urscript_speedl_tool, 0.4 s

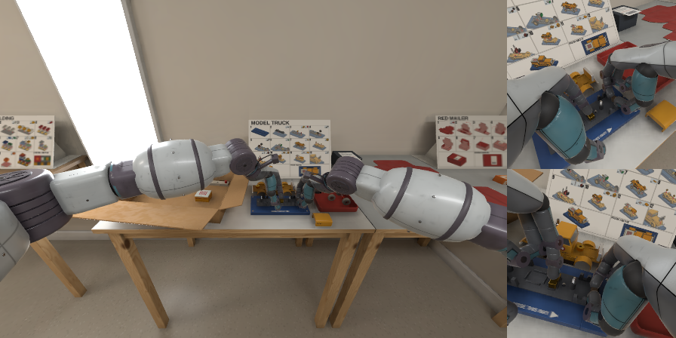R 179 448 565, -31 95 7, 9 -4 100, 0, tips 24 45 132, 27 72 135, 9 54 83. L 95 410 532, 37 91 -20, -30 -9 -95, 33, tips 22 -21 153, 21 -95 155, 9 -54 93. Base. Head 0 28. Camera 470, 0 47 88, 100 0 0

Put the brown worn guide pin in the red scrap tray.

speedl(in_tool([0.003, 0.001, -0.011, 0.00, 0.00, 0.00]), a=5) # right
rq_move(255) # right
set_thumb([0.000, 0.000, 0.000]) # right
set_index([0.000, 0.000, 0.000]) # right
set_middle([0.000, 0.003, -0.003]) # right
speedl(in_tool([-0.003, -0.001, 0.006, 0.00, 0.00, 0.00]), a=5) # left
rq_move(180) # left
set_thumb([0.000, 0.000, 0.000]) # left
set_index([0.000, 0.000, 0.000]) # left
set_middle([0.000, 0.000, 0.000]) # left
set_base([0.000, 0.000, 0.000])
set_head([0.00, 0.00])
